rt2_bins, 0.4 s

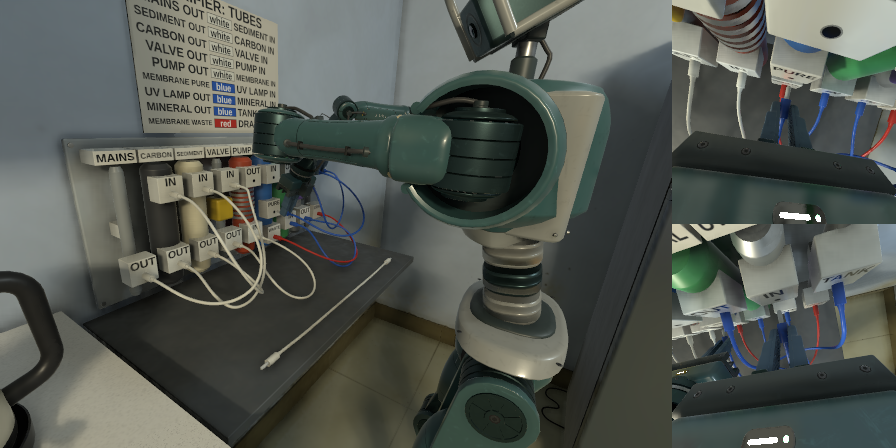R 569 -214 283, 43 -1 -91, -2 -100 0, 12. L 574 -60 177, 41 0 -91, 1 -100 0, 12. Base. Camera -9 631 427, 49 -82 -30, -85 -52 4

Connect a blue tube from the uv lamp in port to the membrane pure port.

0 134 127 125 128 128 128 254 133 128 126 128 128 128 254 128 128 128
